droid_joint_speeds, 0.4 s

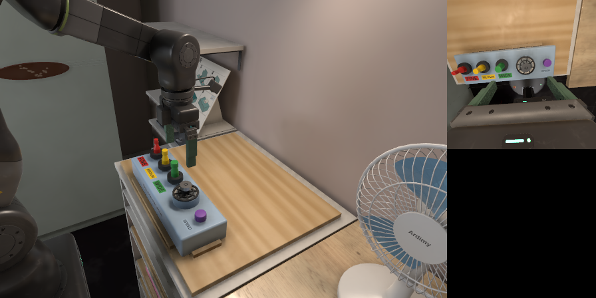R joints -17 15 98 0 67 18, 435 49 1107, 0 0 -100, -1 -100 0, 110. Torso joints 508. Base. Camera 200 -486 1464, 48 71 -52, 85 -53 5

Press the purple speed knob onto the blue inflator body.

done
